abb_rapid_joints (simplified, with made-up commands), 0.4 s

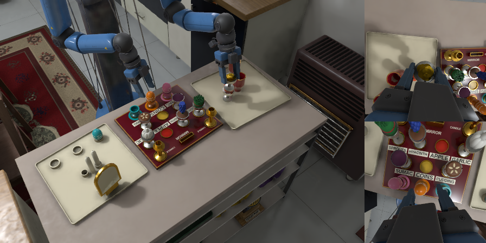R joints -25 -14 122 -1 -88 3, 393 -76 126, 33 13 -94, 37 -93 0, 57. L joints 1 17 96 4 -93 -12, 601 205 174, 34 -7 -94, -21 -98 0, 52. Torso joints 716. Base. Camera 1229 -520 1029, -51 38 -77, 62 78 -2
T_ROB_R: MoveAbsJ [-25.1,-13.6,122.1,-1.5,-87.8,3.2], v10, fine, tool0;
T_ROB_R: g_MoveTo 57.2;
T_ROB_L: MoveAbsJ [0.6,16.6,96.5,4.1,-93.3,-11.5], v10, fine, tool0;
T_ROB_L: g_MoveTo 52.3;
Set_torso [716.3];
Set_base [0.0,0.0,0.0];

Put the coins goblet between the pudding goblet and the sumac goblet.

T_ROB_R: MoveAbsJ [-10.2,-17.4,123.6,1.3,-85.9,-4.3], v300, fine, tool0;
T_ROB_L: MoveAbsJ [-9.5,12.0,103.9,4.6,-96.3,-12.3], v300, fine, tool0;
T_ROB_L: g_MoveTo 47.2;
Set_base [-0.1,0.0,0.0];
